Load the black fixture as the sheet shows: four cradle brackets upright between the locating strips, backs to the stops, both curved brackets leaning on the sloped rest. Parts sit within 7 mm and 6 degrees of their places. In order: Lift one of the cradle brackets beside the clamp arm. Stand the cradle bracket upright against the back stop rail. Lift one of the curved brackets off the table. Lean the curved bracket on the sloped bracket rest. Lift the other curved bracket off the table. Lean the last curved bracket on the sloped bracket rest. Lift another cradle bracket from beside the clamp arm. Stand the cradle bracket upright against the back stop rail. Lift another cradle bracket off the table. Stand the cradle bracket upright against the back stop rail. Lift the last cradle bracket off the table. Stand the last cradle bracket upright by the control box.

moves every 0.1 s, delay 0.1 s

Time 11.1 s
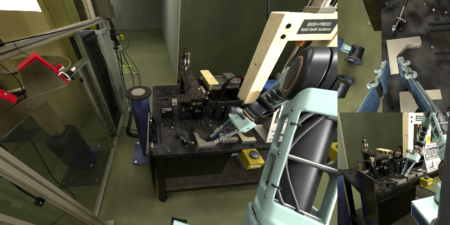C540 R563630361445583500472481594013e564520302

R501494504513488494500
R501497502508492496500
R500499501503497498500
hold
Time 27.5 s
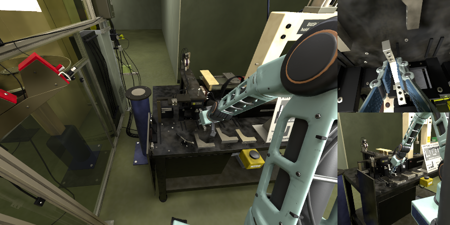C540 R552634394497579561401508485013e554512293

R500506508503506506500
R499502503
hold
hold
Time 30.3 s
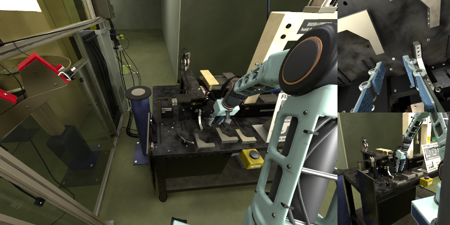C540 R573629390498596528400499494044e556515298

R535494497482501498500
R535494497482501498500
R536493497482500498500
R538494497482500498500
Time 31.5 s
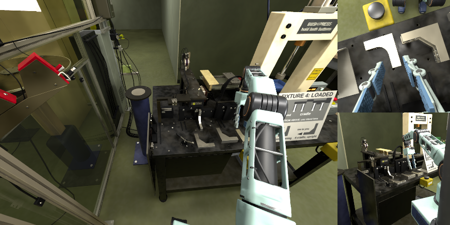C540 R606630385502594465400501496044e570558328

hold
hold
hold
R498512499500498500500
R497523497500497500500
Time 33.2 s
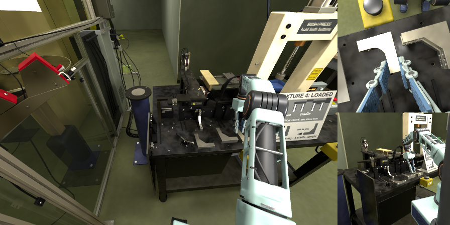C540 R605639384504594465400501492023e569556328

R500486501507499502500
R499475501512497504500
R498473500515496505500
R496479501516495506500
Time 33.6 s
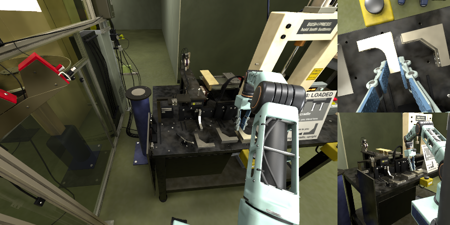C540 R605632384501597478401499489023e570546323

R495484502516495507500
R495487502517496507500
R495489502517496506500
R496490501516495506500
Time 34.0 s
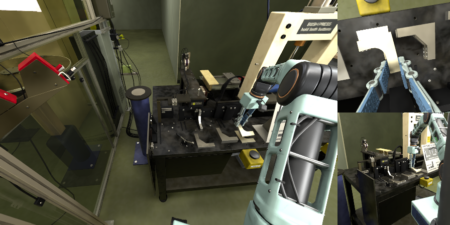C540 R602626385491599506402493480023e572527306

R496492501516495506500e506482474
R496493501517495507500
R496493501517496506500
R498494500516496506500
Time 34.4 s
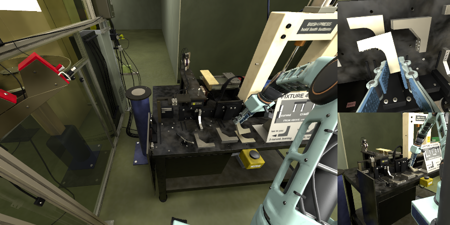C540 R601623385482595527405490471023e575521298

R497495500516495507500
R497496501516495507500
R497497501517495506500
R496497501517495506500
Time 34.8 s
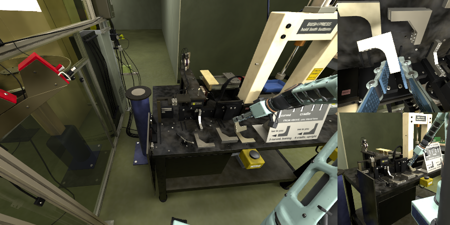C540 R599621386471583547408490462023e582519287

R496498501517495506500
R496499501517495507500
R496501501517495507500
R496502501517495506500
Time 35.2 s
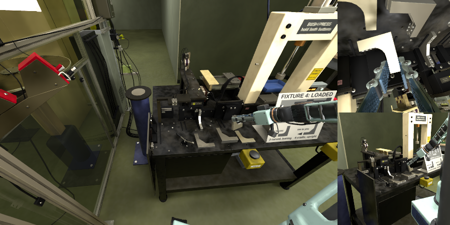C540 R597621386460566564412492453023e594523278

R496503501517495506500
R497504502516495506500
R498507501516496506500
R498510500514496506500
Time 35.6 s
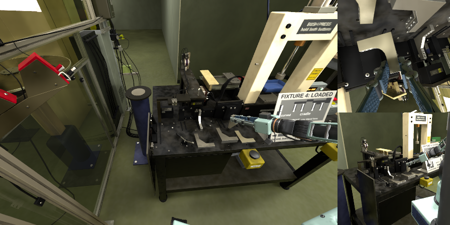C540 R596623387450545574416497445023e610535270

R499507500509498504500
hold
hold
hold
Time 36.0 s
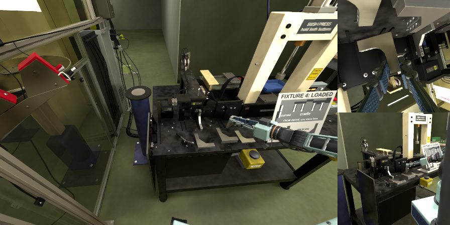C540 R595626387446534577418500443023e619547266

R500507499
R500514499
R501514499501500501500
R501510499501500501523
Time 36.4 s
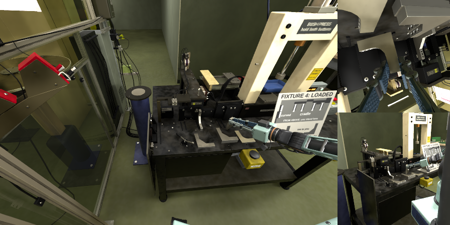C540 R595629387446534577418499443023e619549266

R500505499
hold
hold
hold
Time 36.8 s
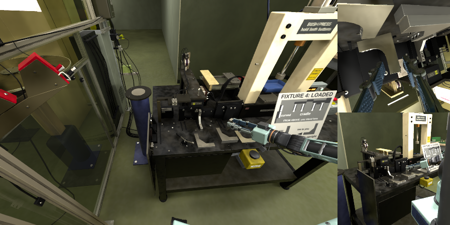C540 R595631387446533577418499443047e621552266

hold
R500500500499500499500
R499500501494500496500
R498500502489500492500
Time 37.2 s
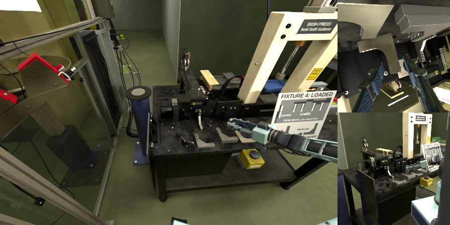C540 R595631387447535577418499443046e620552266

R498499503486500490500
R499499503485500490500
R498499503485500490500
R497499503485500489500
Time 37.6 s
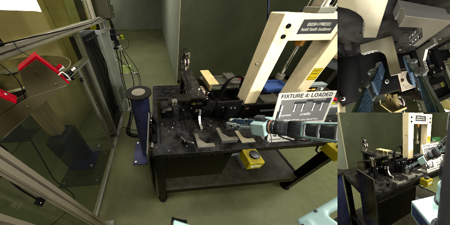C540 R595631388453557567418499443046e609537275

R498498503485500489500
R498498504485500489500
R498498503485500489500
R498498503485500489500
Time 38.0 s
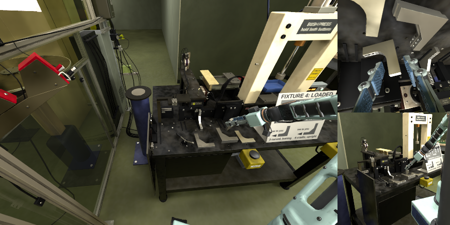C540 R594630389466579550418500443046e589524288

R498498503485500490500
R498499503485500490500
R498499503484500489500
R498499503485500489500
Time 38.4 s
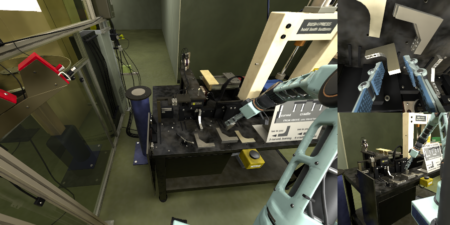C540 R593628391479593531418500443046e576522299

R498499503485500489500
R499499502485500489500
R498499502485500489500
R498499502485500490500
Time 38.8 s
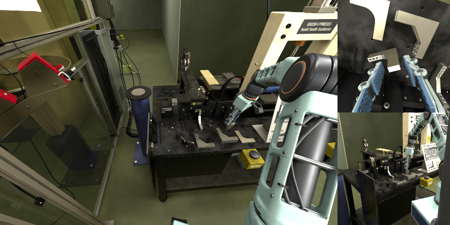C540 R593627392493599512417501443046e569525306

R498499503485500490500
R498499503486500490500
R498499502487500490500
R499499501489500492500
